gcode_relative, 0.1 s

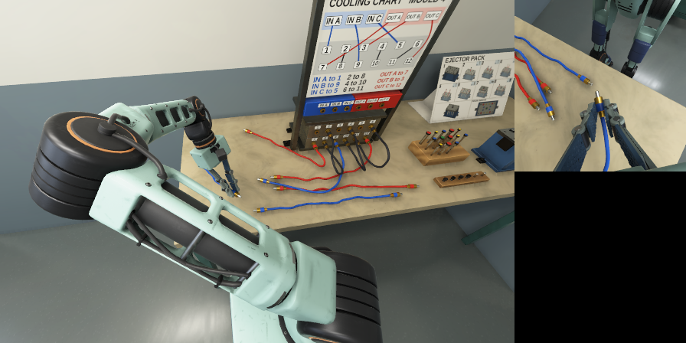R 414 140 102, -28 -29 -91, -72 69 0, 15. Base. Head -9 50. Camera -4 122 689, 63 -10 -77, -16 -99 0

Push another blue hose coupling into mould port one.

G91 G1 X3.4 Y-11.4 Z1.1 A0.1 B0.0 C4.2 S0.0
